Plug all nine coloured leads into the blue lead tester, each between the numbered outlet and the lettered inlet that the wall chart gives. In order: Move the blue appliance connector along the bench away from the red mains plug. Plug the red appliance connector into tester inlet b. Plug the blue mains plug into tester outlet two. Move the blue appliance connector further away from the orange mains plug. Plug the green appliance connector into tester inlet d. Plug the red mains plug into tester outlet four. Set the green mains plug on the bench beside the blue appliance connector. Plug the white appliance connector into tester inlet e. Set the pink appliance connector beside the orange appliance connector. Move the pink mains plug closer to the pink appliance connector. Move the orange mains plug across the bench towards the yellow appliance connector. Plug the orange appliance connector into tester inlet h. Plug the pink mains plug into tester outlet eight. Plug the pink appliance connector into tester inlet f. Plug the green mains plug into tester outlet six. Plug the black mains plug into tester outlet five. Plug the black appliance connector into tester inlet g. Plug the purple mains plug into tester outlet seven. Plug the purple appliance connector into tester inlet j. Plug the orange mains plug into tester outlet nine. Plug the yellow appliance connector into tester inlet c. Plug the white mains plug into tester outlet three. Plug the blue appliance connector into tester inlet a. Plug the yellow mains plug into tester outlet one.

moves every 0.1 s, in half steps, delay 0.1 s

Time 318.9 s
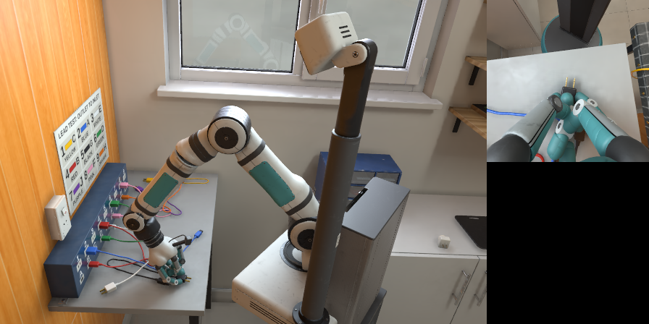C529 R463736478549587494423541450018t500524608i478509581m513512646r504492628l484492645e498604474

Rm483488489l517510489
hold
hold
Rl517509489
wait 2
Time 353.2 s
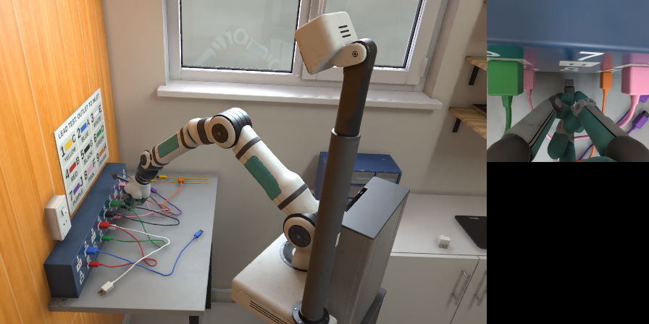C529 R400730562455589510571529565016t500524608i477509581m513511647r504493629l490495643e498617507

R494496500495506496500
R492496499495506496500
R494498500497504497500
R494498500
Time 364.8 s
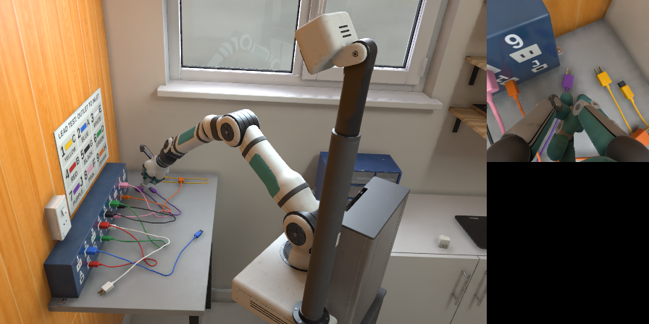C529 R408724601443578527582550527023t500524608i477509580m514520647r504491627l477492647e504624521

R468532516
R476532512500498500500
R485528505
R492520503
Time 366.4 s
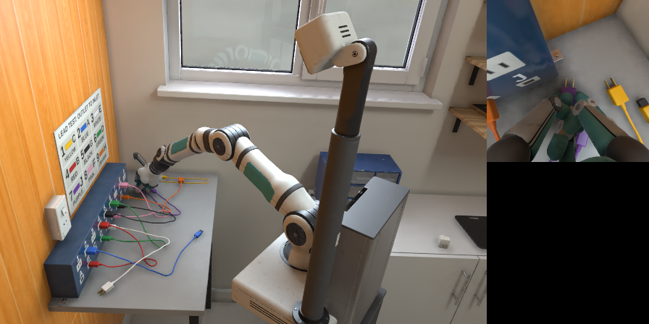C529 R400735605443578526582551527018t500524608i477509580m514511646r504491628l485492645e498637525

hold
Rm483487488l519509487
hold
hold
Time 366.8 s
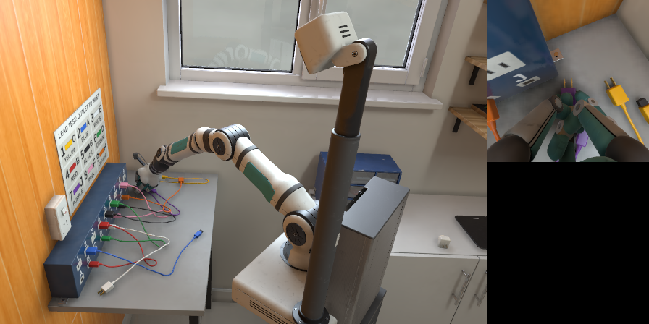C529 R400735605443578526582551527019t500524606i477509581m515511646r504491628l484495645e498637525

R512482496
R523462492
R536436484500496500500
R546422475500490500500
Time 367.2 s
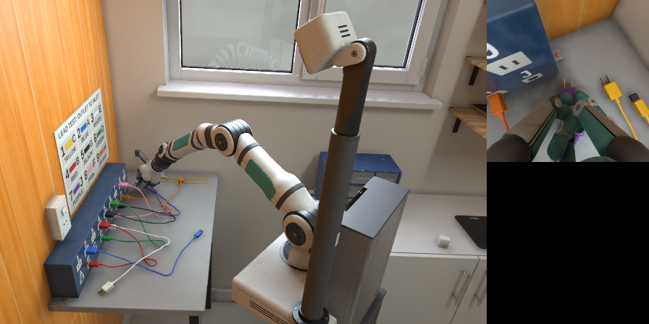C529 R403730604443578526582551528019t500524607i477509581m515511646r504491628l484495645e500633524

R554416467500486500500
R558420460501484498500
R555428446501482498500
R549440429501482498500
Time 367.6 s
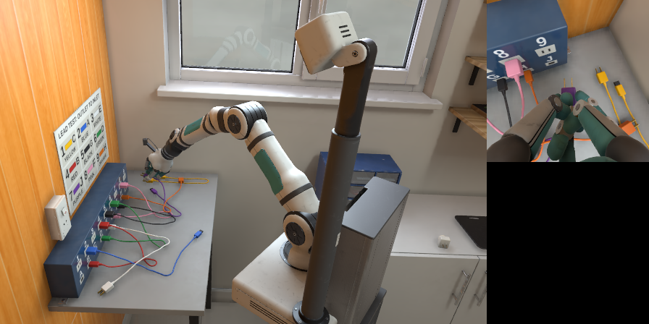C529 R414712596441578520578550537019t500524608i477509581m515511646r504491628l484495645e510615518

R538458414501480498500
R525474402501480498500
R502492402501480498500
R477508410501482498500
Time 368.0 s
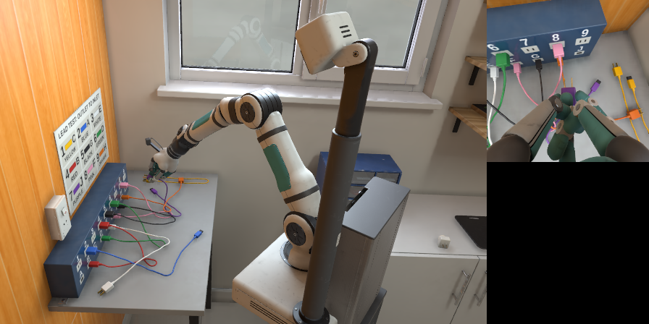C529 R421704576439578513573549548019t500524607i477509581m515510646r504491628l484495645e518602507

R449526433499484497500
R434536459500486500500
R443536480500490500500
R462526492500494500500
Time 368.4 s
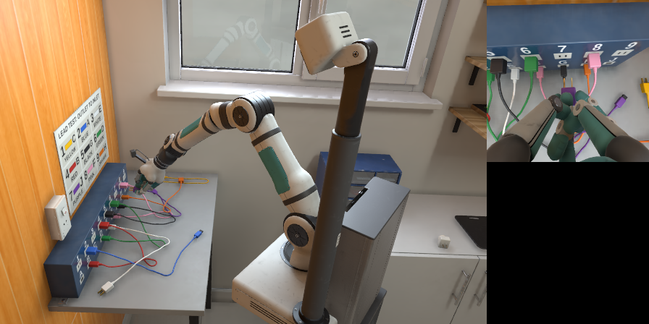C529 R409711563439579506567548557019t500524608i477509581m515510646r504491628l484495645e513603504

R477514498
R487508499
R496504500
hold
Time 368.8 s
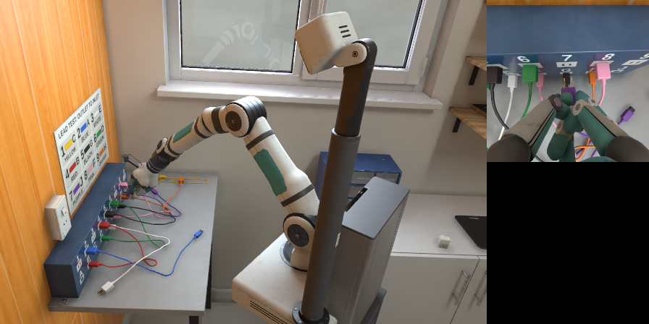C529 R404714563439579505566548558019t500524607i477509581m515510646r504491628l484495645e508608506

hold
hold
R491498501490500498500
R482498502481500495500
R482498502481500495500
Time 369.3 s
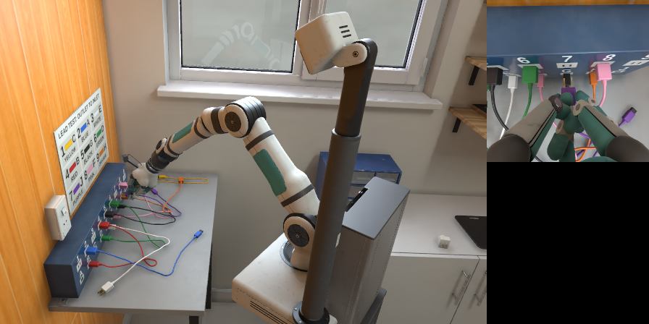C529 R403715563439579503566549556019t500524607i477509581m515510646r504492628l484495645e507609507

R487498501486500497500
R489498500
R491498501
R492496499
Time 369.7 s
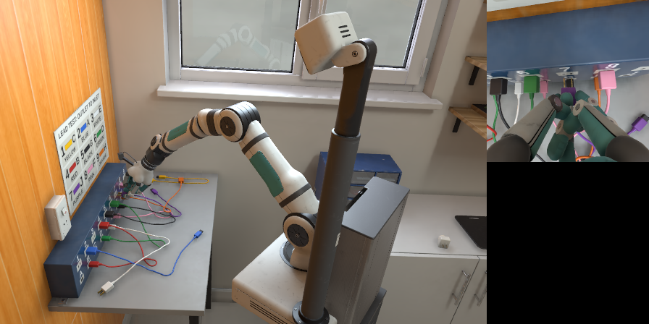C529 R399715563441581494568553551019t500524608i477509581m515510646r504491628l484495645e504614510

R492498499
R492498499
R494498500
R496496500
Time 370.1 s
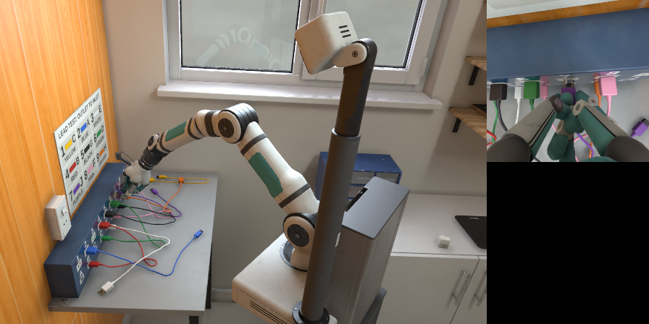C529 R396715563441581494568553551018t500524607i477509581m515510646r504492628l484495645e503615510

R498496499
hold
hold
R498496499
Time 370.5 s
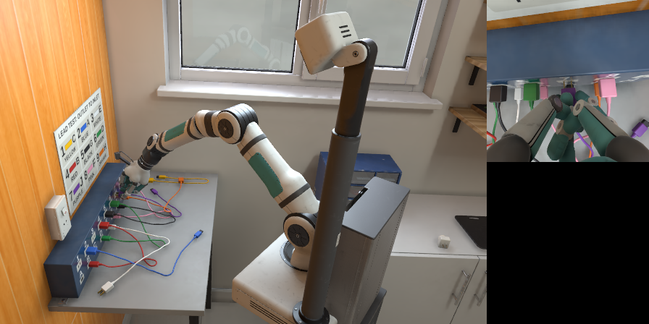C529 R396715563441581494568553551019t500524608i477509581m515511646r504491628l484496645e502615510

R494496498499498502500
R496496499498498512500
R498498499498500523500
R499498497497502525500
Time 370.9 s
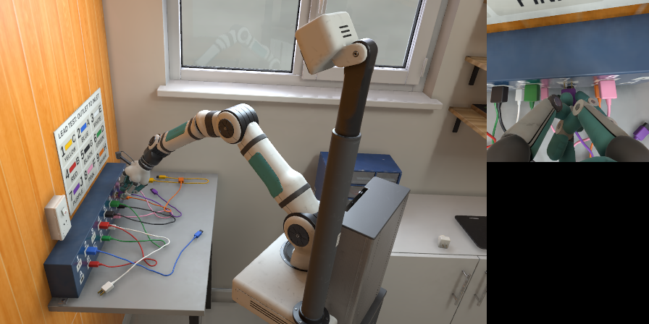C529 R396714563437577493564557551019t500524608i477509581m515511646r504491628l484497645e503615510

R499498497497500525500
R498498499498500527500
R498498499498500527500
R494496500497500518500
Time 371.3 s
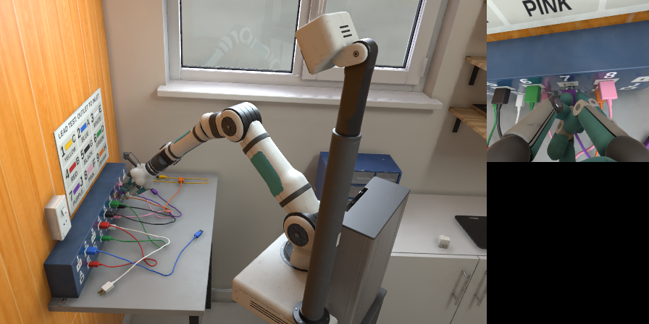C529 R396714563424564492553569549019t500524607i477509581m514512646r504492628l483498645e505615512

R487496499
R484494498r507495490
R486494497r510493484
R488496498r512492481
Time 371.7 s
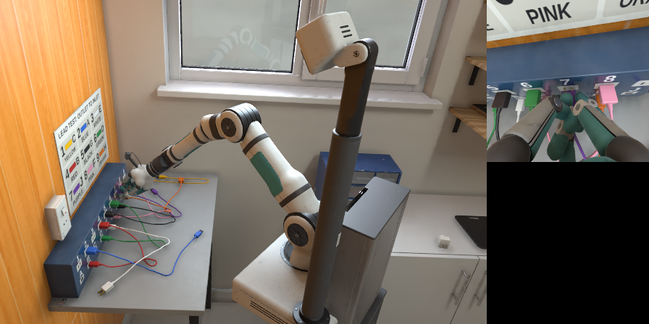C529 R394714563421560492550572548019t500524608i477509581m513513646r504491627l483497645e504616513

Rm485484488r513492481
Rr507495491
Rr504497495
Rm498498498r503498497l503501497
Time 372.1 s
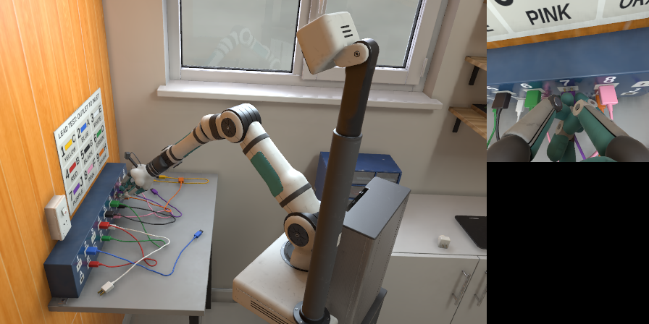C529 R394714563421560492550572548019t500524607i478509580m512513646r505491626l483498645e504616513

Rm506508499r505496492l490496499
Rm507508499r508493487
Rm507508499l491495499
Rm502503501r507494489l496498501
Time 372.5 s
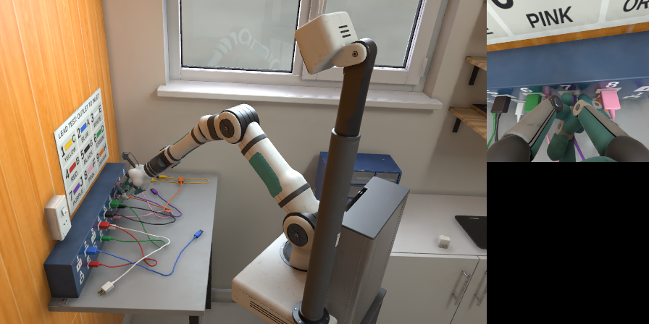C529 R392714563421560492549572549024t500524607i477509580m517520645r505491627l475495644e504616513

Rm499499502r508494488l501500501
Rm495494502r506496492l503501502
Rm496496501r504497494
Rm497499500r504497495l502500501
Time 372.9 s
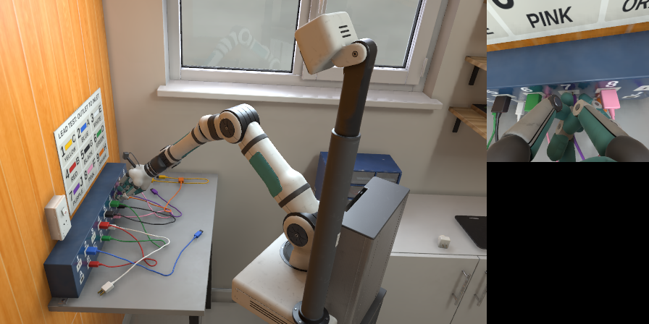C529 R392714563420560492549572548023t500524608i477509580m516519647r505491627l474494645e504616513

Rr504498496l502499501
Rm500502500
hold
hold
R513500501507500494500l500499500
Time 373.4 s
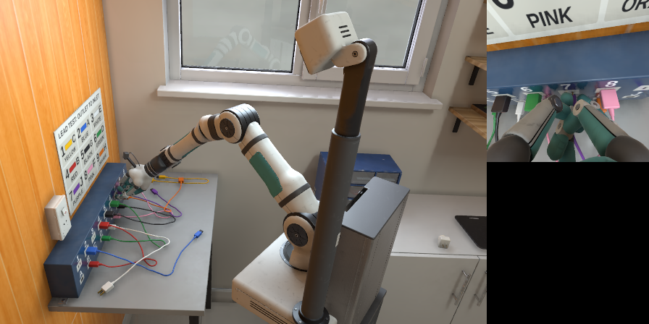C529 R392714563420560492549572549022t500524607i477509581m514519647r504491628l476493646e504616513

R523502500513498490500
R528504500513498490500r505496493
R528506500513498490500r504497494
R526508499513498488500
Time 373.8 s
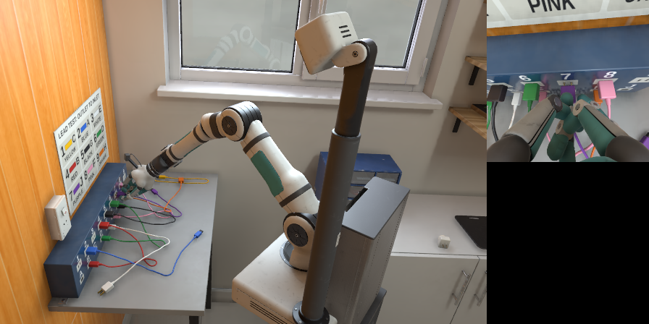C529 R397715563425566496553565555023t500524608i477509580m515520647r504491628l476492646e505614511

R523508500511498487500
R515504499
R507500498503500499500
Rr504497495
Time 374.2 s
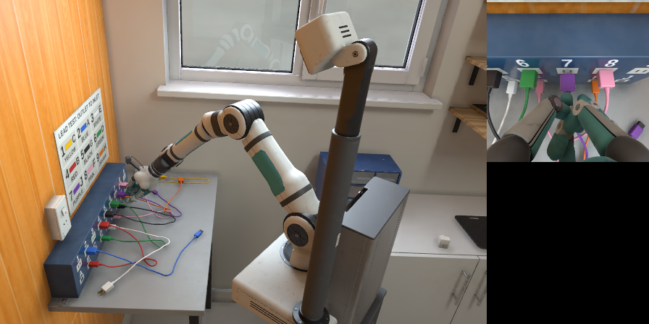C529 R401717563429571500557557559023t500524607i477509581m515520647r504491628l476492646e506611510

hold
R502498501m494492500l510503500
Rm490486494l516505495
Rm487482488l521507488
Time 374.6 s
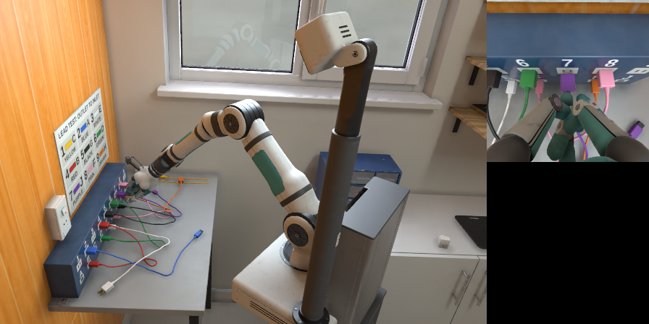C529 R401717563429571500557557559020t500524608i477509580m512516647r504491628l481494647e506611509

Rm487483487l520507487
Rm488484485l518506485
Rm488485485l518507485
Rm488485484l518508484
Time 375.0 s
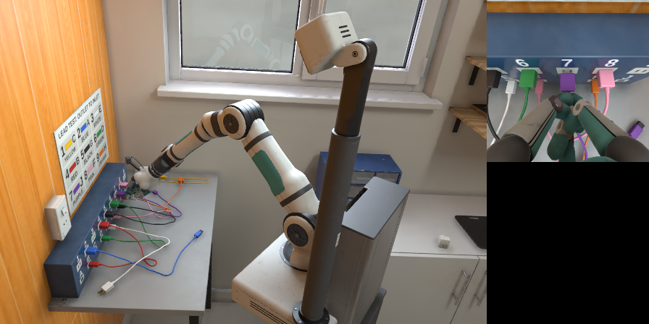C529 R401717563429571500557557559011t500524607i477509581m506504640r504492628l493495640e506611509

Rm487486484
hold
Rl517509484
hold
hold
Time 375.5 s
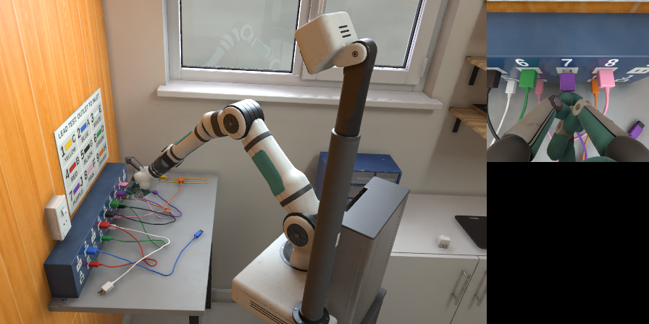C529 R401717563429571500557557559011t500524608i477509581m506504640r504491627l494495639e506611509

R494496500
R487494499
R483494500m487486484l517509484
R477496500l517510484
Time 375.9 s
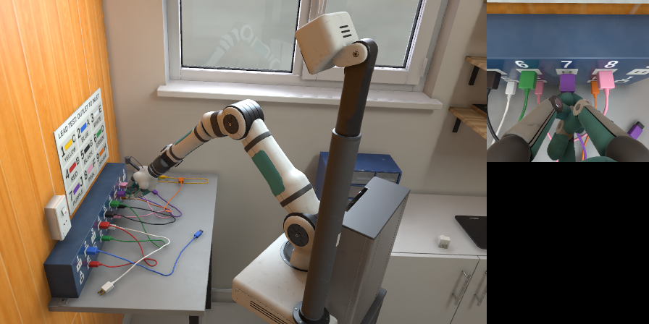C529 R400717563429571500557557559011t500524607i477509581m505504639r504492628l493496639e506612510

R473496498
R468496498m490484484
R466494500m492482484
R464496499l517505487
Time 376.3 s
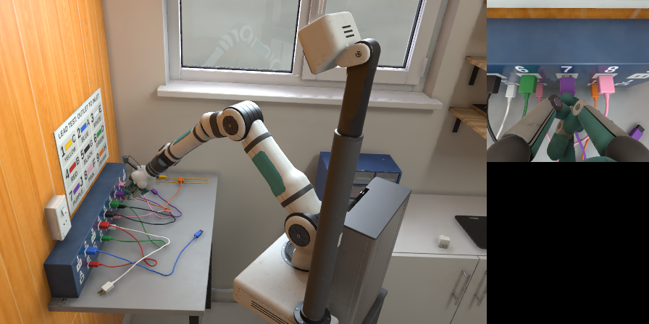C529 R398716563430571500557557559012t500524608i477509581m502509639r504491628l490500639e505613510

R461492500l518503488
R457494500
R453496499
R449496498
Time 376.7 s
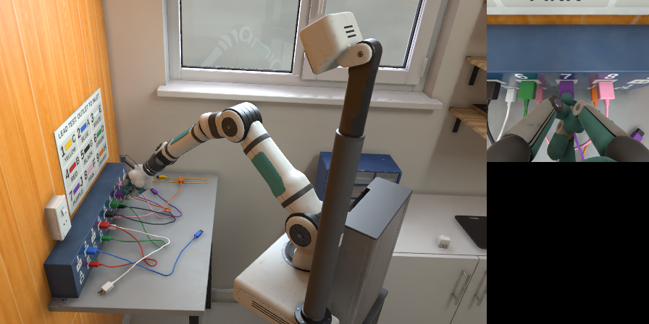C529 R396716563430572500558556559015t500524607i477509581m497514637r504492628l486505637e503614510

R451498498
R458498499
R475502499
R494504498m500477489
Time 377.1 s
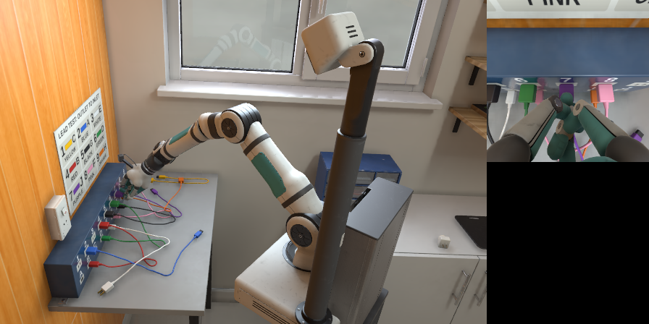C529 R395715563431572500558556559018t500524607i477509581m494517637r504492628l484509637e503615510

R511506498
R520504499l520499489
R515500499l516501490
Rl514504490
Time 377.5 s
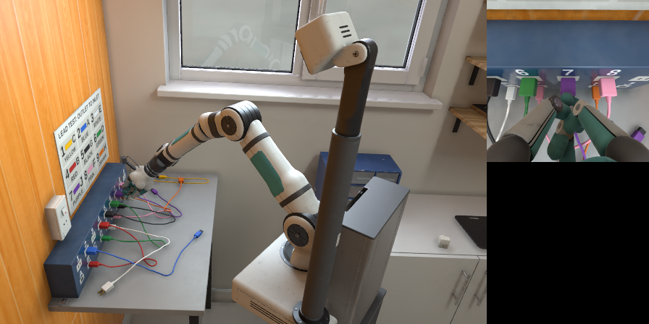C529 R397717563430571500557557559012t500524607i477509581m503508638r504491628l491500638e505612509

R506494500
hold
hold
Rm501500504l500499504
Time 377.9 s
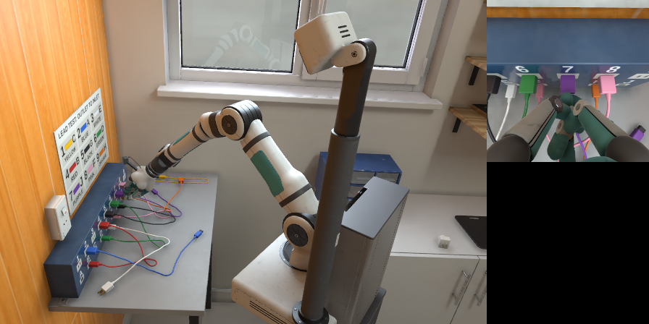C529 R398717563429571500557557559011t500524607i477509581m504506638r504491628l492498638e505612509

Rm510513508l485494508
hold
hold
hold
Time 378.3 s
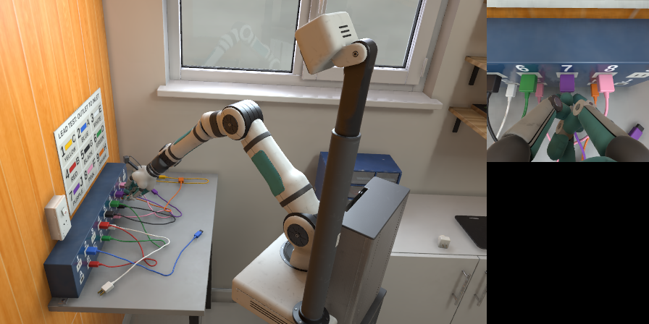C529 R399716563429571500557557559019t500524608i477509581m511515645r504491628l482494645e506612509

hold
hold
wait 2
R513480501
R527460508500502500500
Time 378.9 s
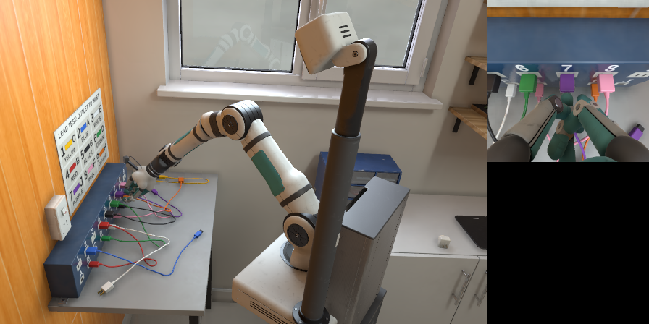C529 R399717563429571500557557559022t500524607i477509581m514519646r504492628l477492646e506612509

R542442529499514497500
R555438551498528495500
R564454572498538493500
R568480584498542493500
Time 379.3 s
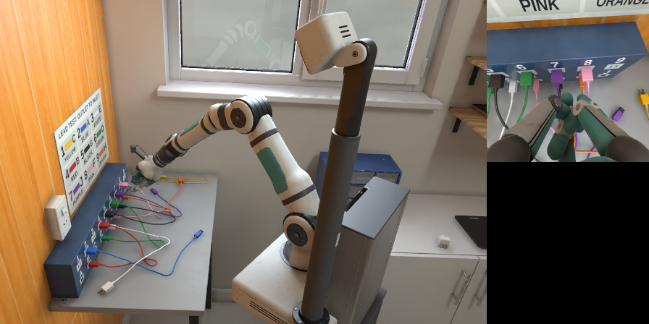C529 R407706569431572507564556552022t500524608i477509581m514519646r504492628l477492646e513605507

R567510586498546493500
R561534580498548493500
R546564565498544493500
R527582547498536495500
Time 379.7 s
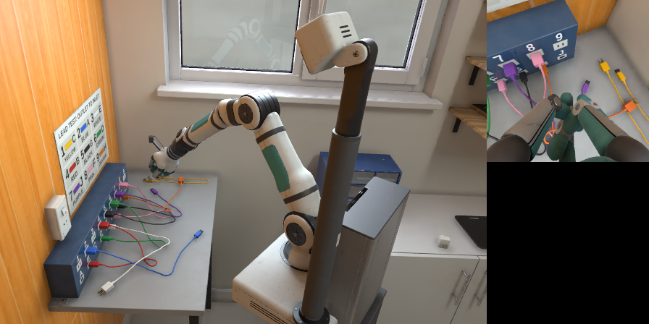C529 R422707588441576528581553526022t500524609i477509580m514519646r504491628l477492646e517603508

R509576527499524497500
R500556511499514497500
R499528502
hold
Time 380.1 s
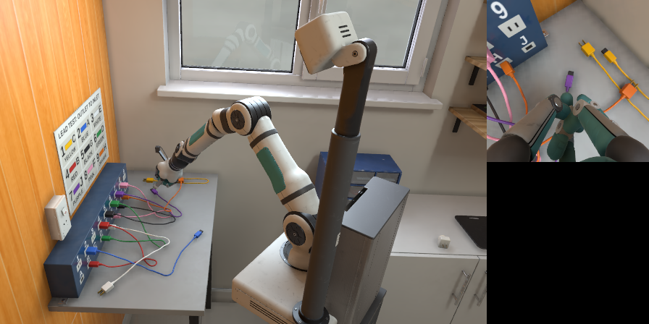C529 R425723596450578537586551509022t500524607i477509581m514519646r504492628l477492646e511611514

hold
hold
hold
R493508508
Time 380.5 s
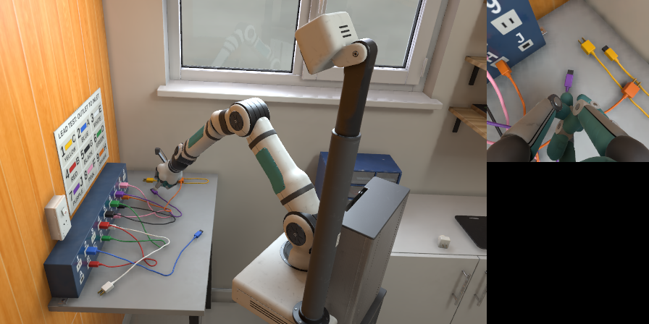C529 R425724596450578538586551508022t500524609i477509581m514519646r504491628l477492646e511611514

R483518515
R478530519502498501500
R474534522
R480534518
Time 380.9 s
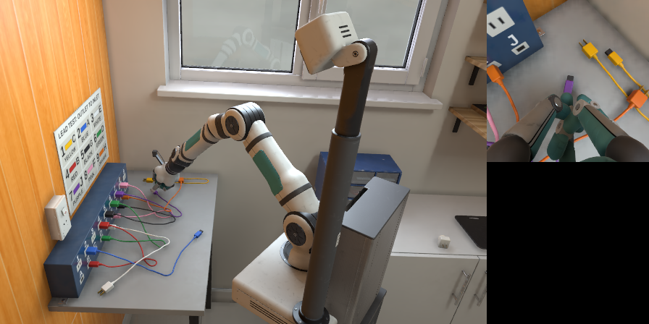C529 R420729599450578538586551509022t500524607i477509581m514519646r504492628l477492646e508616517

R487530510
R493520506
R497512503
hold
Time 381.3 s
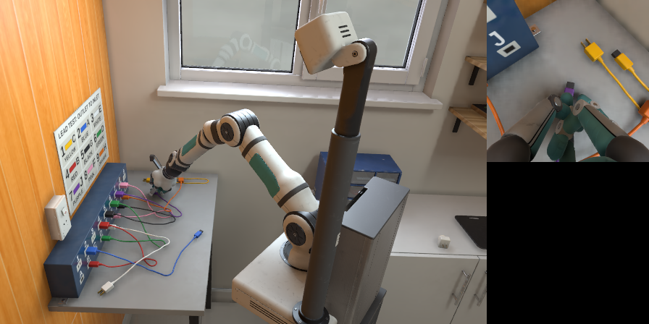C529 R417735602450578538586551510022t500524608i477509581m514519646r504491628l477492646e504623520

hold
Rm500501501l499501501
hold
Rm495493500l508503500
R503500499500498500500m493491500l510504500
Rm493491500l510504500
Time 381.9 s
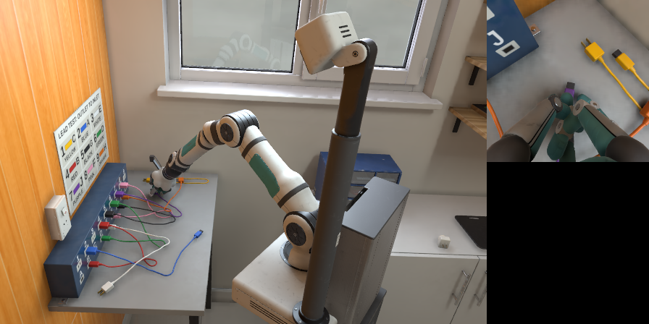C529 R417736602450578538586551510021t500524607i477509581m513518647r504492628l478493647e504623520

R502498501m497496499l509504499
Rl508503498
Rm497499496l507503496
Rm497500497l503503496
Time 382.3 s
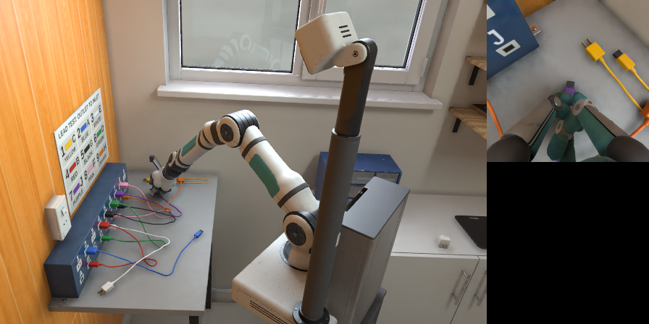C529 R417736602449578537586551510017t500524609i477509581m511513648r504491628l487495648e504624521

Rm496501496l496501498
Rm494499495l492500499
Rm493497496l492499499
hold
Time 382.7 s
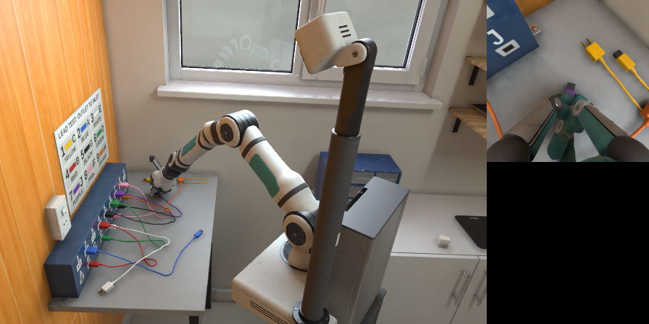C529 R417736602450578537586551510017t500524607i477509581m509515645r504492628l483496646e504624521

Rm503498503l505499501
Rm506495503l511500500
Rm507493502l512499499
Rm495490499l511502499
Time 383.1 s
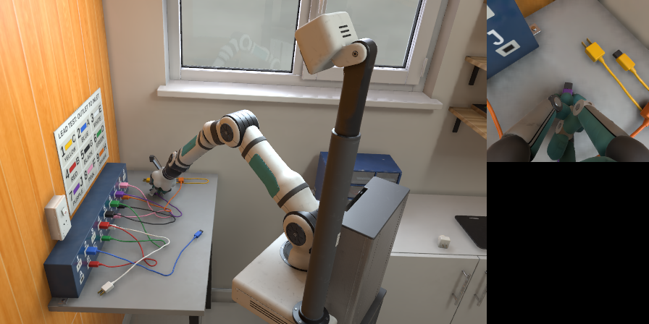C529 R417736602449578537586551510016t500524608i477509581m510512646r504492628l483494647e504624521

Rm484485486l520508486
Rm483487486l519510486
Rl518510485
hold
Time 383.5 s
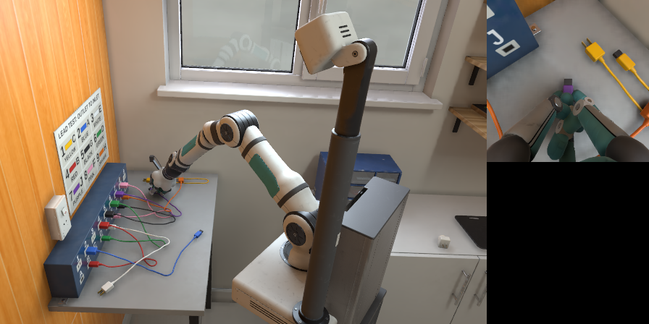C529 R417736602450578537586551510015t500524607i477509581m512507646r504492628l489492646e504624521

hold
hold
hold
hold
hold
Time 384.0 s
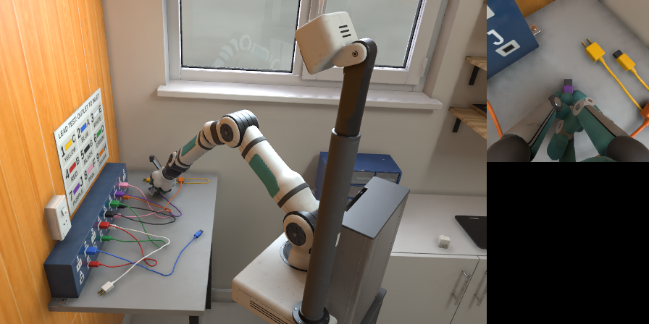C529 R417736602449578537586551510015t500524608i477509581m512507646r504492628l489492645e504624521

R501478496
R499460491500498500500
R494460487497484501500
R491468486497470501500
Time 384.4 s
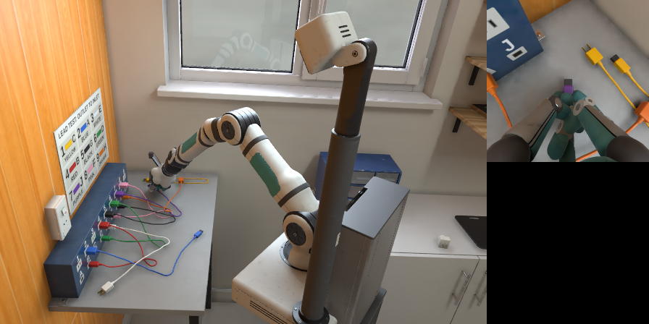C529 R416731601449578536585551512015t500524607i477509581m512507646r504492628l489492645e505621519

R480478486497454501500
R463486484495440502500
R458500486493438502500
R461510491494444500500
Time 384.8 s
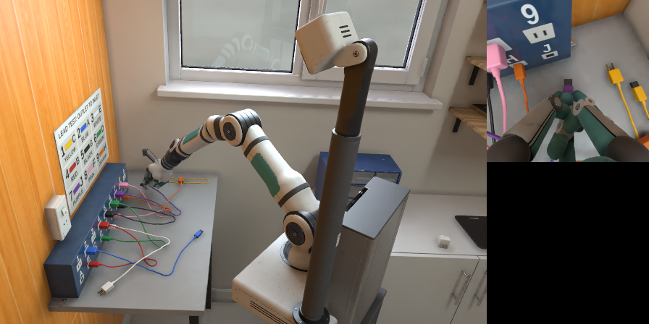C529 R410727597439578512575552541015t500524607i477509581m512507646r504492628l489492645e506623522

R470512495496460500500
R480508496497480501500
R491504496
hold
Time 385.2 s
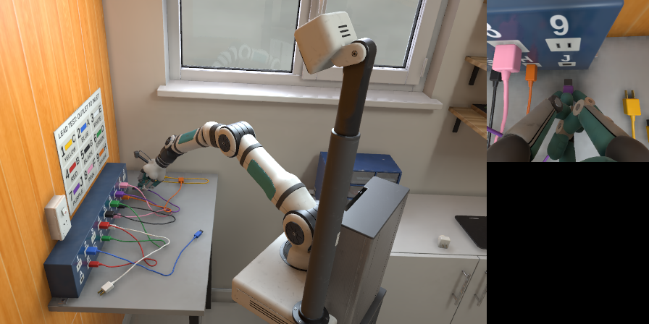C529 R403729595438578495563553557015t500524608i477509581m512507646r504492628l489492645e503636528

hold
hold
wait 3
R490496498509498499500
R480496496516498498500
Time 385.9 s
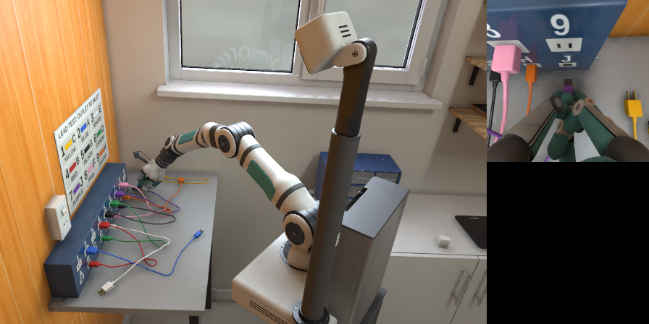C529 R403730595438578495563554556015t500524607i477509581m512507646r504492628l489492645e503637528

R479496494515500495500
R482496495510500497500
R488496498504500500500
R492498499
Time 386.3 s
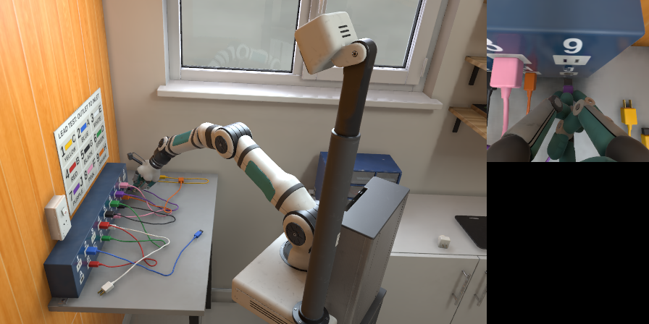C529 R399729595440580502564546562015t500524607i477509581m512507646r504492628l489492645e500636526

hold
hold
hold
hold
hold
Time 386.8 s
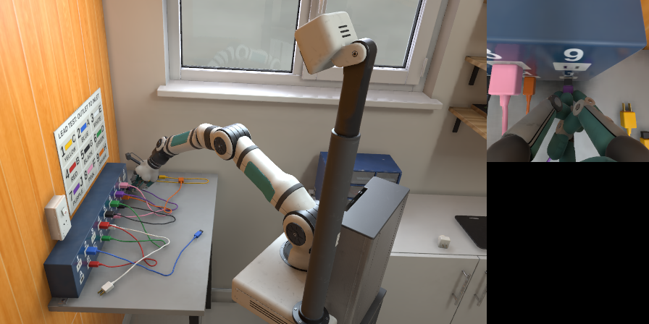C529 R397729595440580503564546562015t500524608i477509581m512507646r504492628l489492645e499637526

R500498500
R496498499
R494498498
R492498499
R492496499
